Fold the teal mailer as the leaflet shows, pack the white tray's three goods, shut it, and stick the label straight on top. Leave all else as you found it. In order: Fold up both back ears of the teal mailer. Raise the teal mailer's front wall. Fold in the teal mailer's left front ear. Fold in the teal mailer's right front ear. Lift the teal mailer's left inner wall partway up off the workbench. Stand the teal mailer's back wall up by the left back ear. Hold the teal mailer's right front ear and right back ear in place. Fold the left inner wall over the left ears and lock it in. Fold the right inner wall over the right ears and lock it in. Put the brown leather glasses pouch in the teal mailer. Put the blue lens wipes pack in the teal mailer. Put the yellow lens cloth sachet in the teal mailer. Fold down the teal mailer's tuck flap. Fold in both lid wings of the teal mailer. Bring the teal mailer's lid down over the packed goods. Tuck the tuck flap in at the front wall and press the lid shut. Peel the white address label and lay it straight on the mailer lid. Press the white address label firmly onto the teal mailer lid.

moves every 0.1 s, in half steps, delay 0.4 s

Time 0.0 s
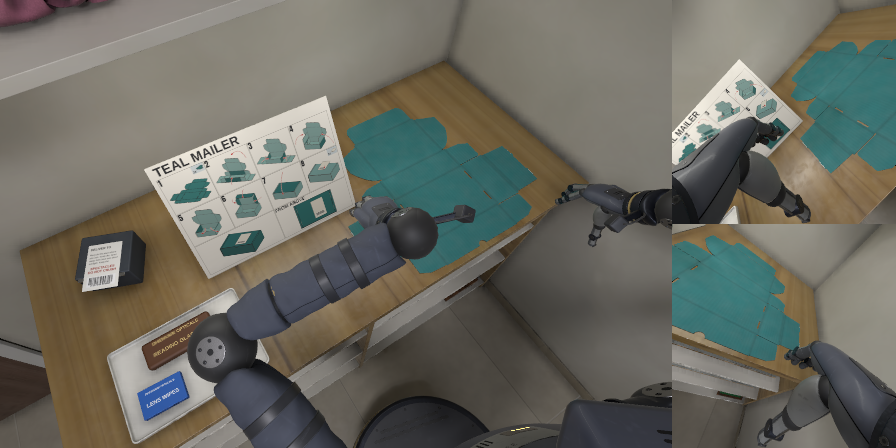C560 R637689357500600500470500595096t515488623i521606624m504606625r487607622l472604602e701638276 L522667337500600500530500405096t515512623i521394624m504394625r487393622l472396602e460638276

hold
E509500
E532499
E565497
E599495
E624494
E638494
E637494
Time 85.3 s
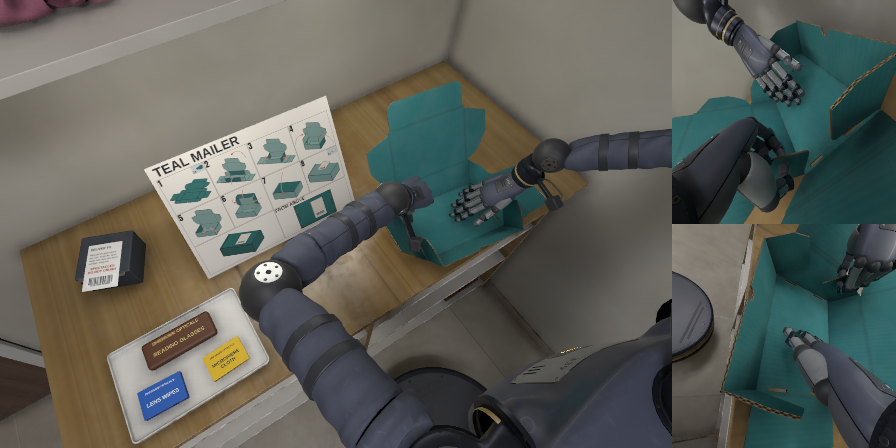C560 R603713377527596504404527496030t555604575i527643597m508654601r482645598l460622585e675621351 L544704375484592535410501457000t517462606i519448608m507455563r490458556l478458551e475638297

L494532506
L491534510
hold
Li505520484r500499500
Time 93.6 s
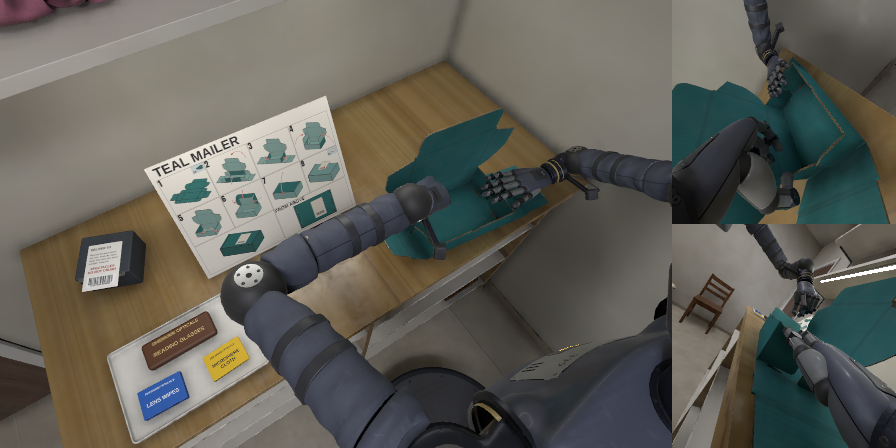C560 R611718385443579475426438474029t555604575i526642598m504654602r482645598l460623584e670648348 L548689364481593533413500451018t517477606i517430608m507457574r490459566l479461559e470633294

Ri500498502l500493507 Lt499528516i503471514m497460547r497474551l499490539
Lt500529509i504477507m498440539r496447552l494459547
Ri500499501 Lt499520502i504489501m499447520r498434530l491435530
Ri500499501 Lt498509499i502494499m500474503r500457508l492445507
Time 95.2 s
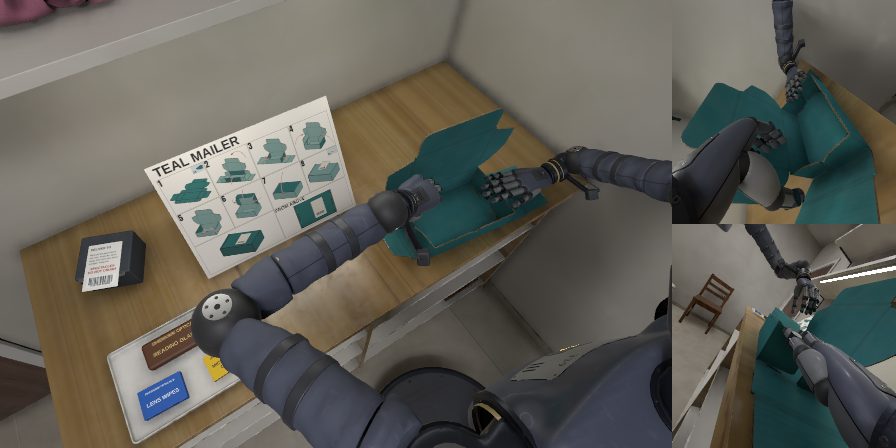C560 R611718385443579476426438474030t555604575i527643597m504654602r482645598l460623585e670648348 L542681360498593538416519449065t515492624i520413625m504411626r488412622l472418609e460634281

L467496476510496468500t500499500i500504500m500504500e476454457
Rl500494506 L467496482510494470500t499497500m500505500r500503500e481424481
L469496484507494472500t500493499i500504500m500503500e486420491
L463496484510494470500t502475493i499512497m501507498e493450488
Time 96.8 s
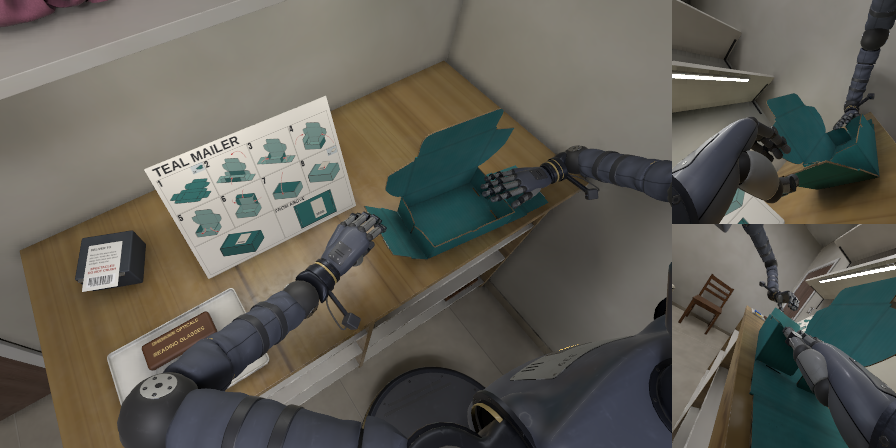C560 R610718386443578475426438475030t555604575i526644596m504654602r482645598l461622586e670648348 L521684344552562560460579453031t515476625i521430626m504431625r488429622l472427609e448628254

Ri501499500 L498508502
Ri501498501 L488532503
Rl500493507 L480554505500502500500
Ri500499501 L482562503e507532510
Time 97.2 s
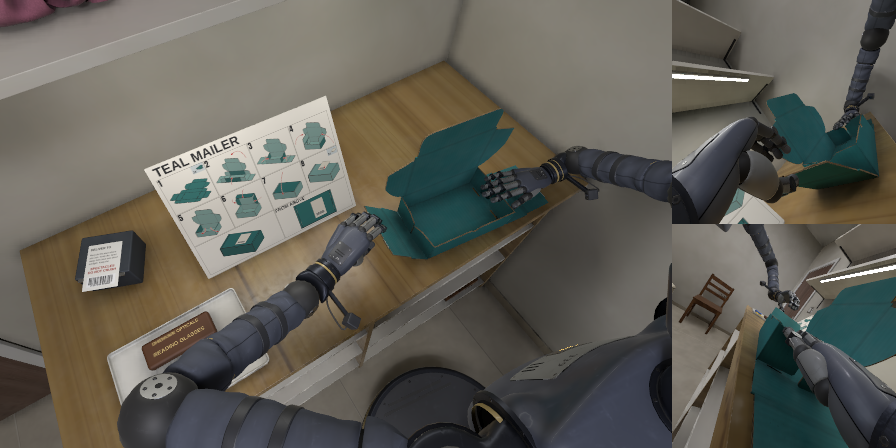C560 R610718385443579476426438474030t555604575i527644596m504654602r482645598l460622585e670648348 L521684344551562559460579453031t515476625i521430626m504431625r488429622l472427609e448628254

Ri499500500 L492558502
L510542507
Rl500493508 L527524513
Ri499500500 L529512516
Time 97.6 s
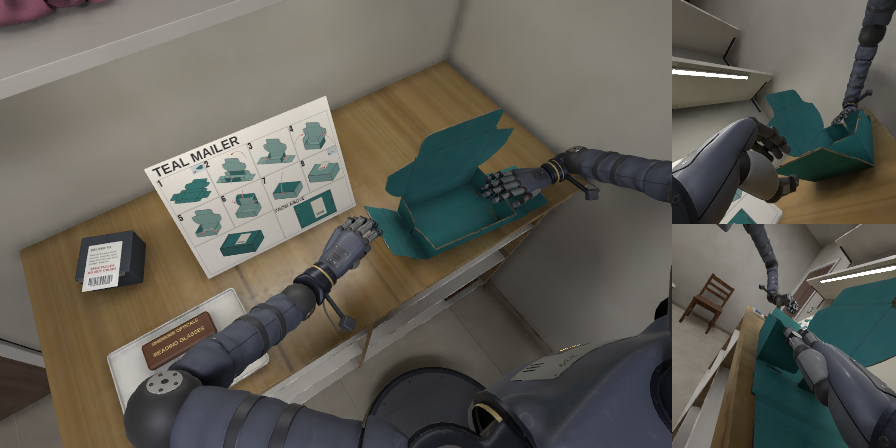C560 R611718385443579476426438474029t555604575i528643597m504654602r482645598l460622585e670648348 L518690345552562559460579453031t515476625i521430626m504431625r488429622l472427609e449630256

Rl500493507 L527502515498502502500
Ri499501500l500493507 L529484518494508506500
L537466522491516510500
Ri500500501 L543464526489518509500
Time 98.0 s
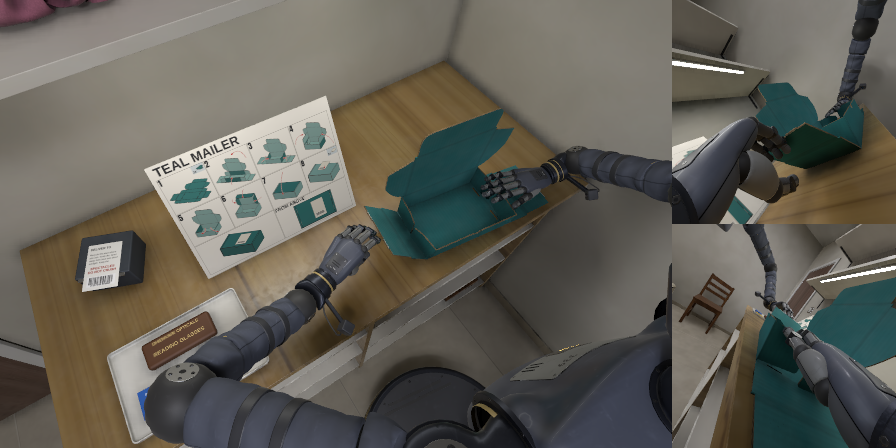C560 R611718385443579476426438474029t555604575i527643596m504654602r482645598l460623585e670648348 L520699346552561559460579454031t515476625i521430626m504431625r488429622l472427609e451637259

Ri500498503 L545470528489518511500e515452557
Ri500497504 L547476529489518511500
Ri500497503 L547480529491518512500
Ri501498502 L547488529491518512500m500499500
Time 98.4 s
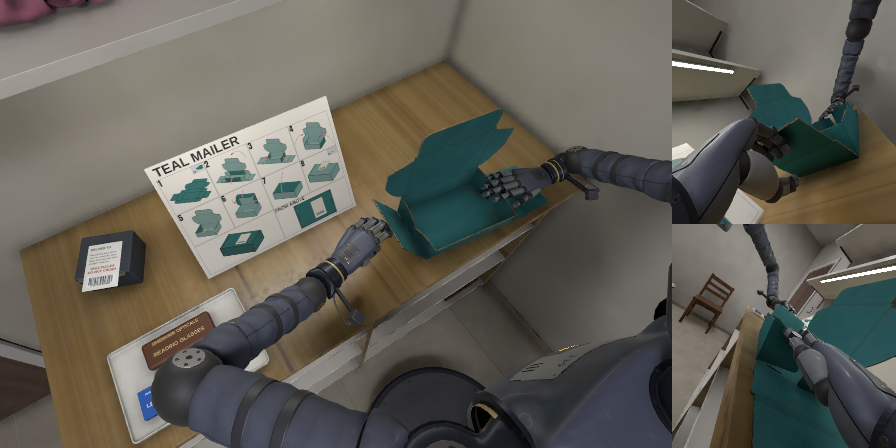C560 R610718385443579476426438474030t555604575i526645595m504654602r482645598l460623585e670648348 L527696349553566554454576454031t515476625i521430626m504431625r488429622l472427609e452635264

Ri501498502l500494506 L548492531491520512500
Ri501498502 L548496533491522514500
L546502531491524516500e554458567
L541504524487516521500i500498500e549460553
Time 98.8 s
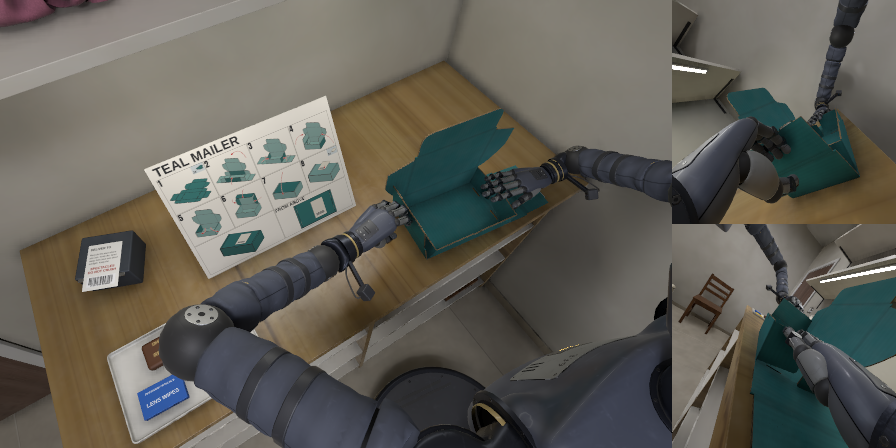C560 R610718385443579476426438474030t555604575i526644596m504654602r482645598l460623585e670648348 L537691354554573541442568455031t515476625i521430626m504431625r488429622l472427609e456625277

Ri501498502 L533504518484504529500i500497500e546454543
Rl499494507 L527506513484500533500
Ri500498502 L522510509484500533500i500494501
Ri500498502 L518516509484500531500i500494501
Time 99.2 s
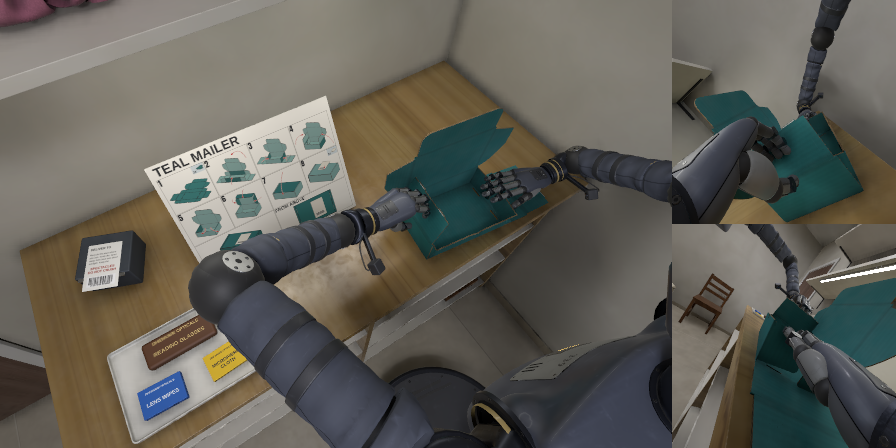C560 R610718385443579476426438474029t555604575i526643597m504654602r482645598l460623585e670648348 L547690360552581528428559462031t514477625i521432625m504430625r488429622l472427609e467616292

Rl500492508 L512520507484498529500i500494502e564454532
Ri501498502l500491509 L504522502489498521500i500494502
L496522500493500512500m500500501
Ri501499502l500493506 L496516500498500506500i501496500
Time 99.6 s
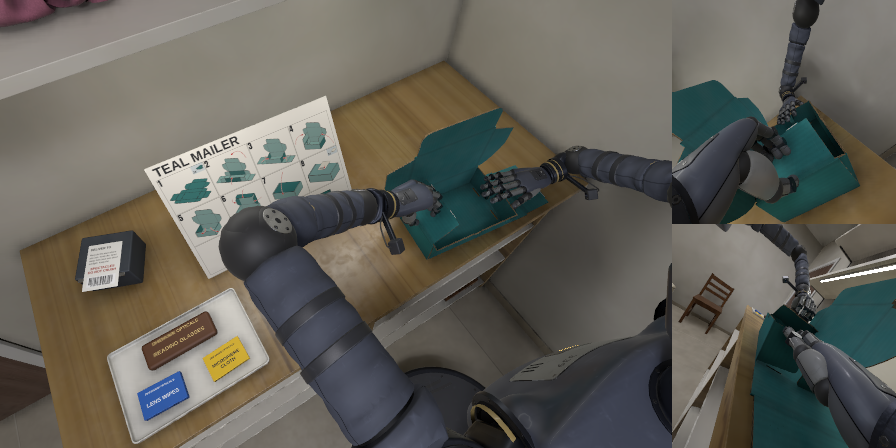C560 R610718385443579476426438474029t555604575i527642598m504654602r482645598l460624585e670648348 L551692362533593516417536459030t514477625i521433624m504430625r488429622l472427609e478603301

L498510502m500501500
Rl500494505 Li500502499
Ri501500500l500494506 Li500504500
Rl500495505
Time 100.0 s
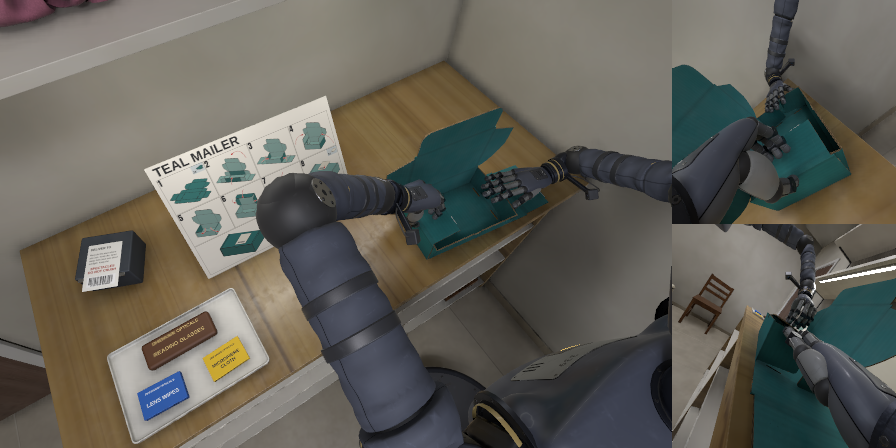C560 R611718385443578476426438474029t555604575i527641599m504654602r482645598l460623586e670648348 L552695362518598508412520456033t514477625i521428626m504430625r488429622l472427609e489597306

L498508502500500500500i500502500
R502514500500498496500i500500501l500495506 L498520502504502502500m499501500e482526497
R500516500504498496500 L496532504510502505500
R498516500504500496500 L494540508512500505500
